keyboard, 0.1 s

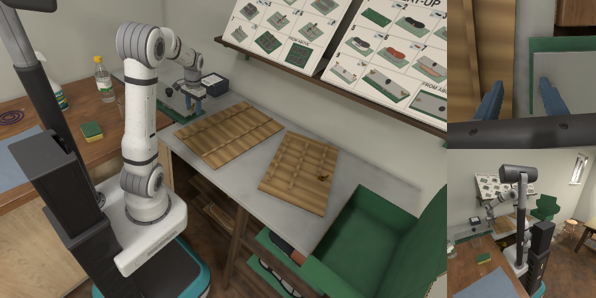R -84 638 942, 1 100 0, -77 1 63, 48. Base. Camera 711, 6 68 73, 100 -8 0

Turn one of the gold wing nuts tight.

> w12 q1
